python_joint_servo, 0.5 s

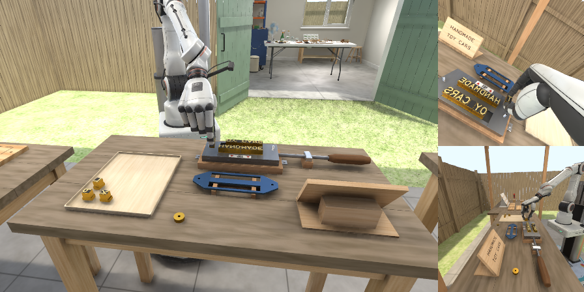R joints -11 -16 134 -39 23 49, 550 77 943, 16 12 -98, 96 -26 12, 5, tips 21 49 176, 22 86 178, 9 64 89, -14 61 79, -31 59 72. Torso joints 402. Base. Camera 1246 -40 1294, -86 17 -47, 20 98 -1
arm.servo_j([-0.186, -0.271, 2.346, -0.673, 0.409, 0.856])
arm.gripper.move(0.005)
arm.move_thumb(0.021, 0.049, 0.176)
arm.move_index(0.022, 0.086, 0.178)
arm.move_middle(0.009, 0.064, 0.089)
arm.move_ring(-0.014, 0.061, 0.079)
arm.move_little(-0.031, 0.059, 0.072)
torso.move(0.402)
base.move(0.000, 0.000, 0.000)

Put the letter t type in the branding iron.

arm.servo_j([-0.166, -0.242, 2.382, -0.760, 0.318, 0.997])
arm.gripper.move(0.000)
arm.move_thumb(0.022, 0.060, 0.173)
arm.move_index(0.023, 0.075, 0.175)
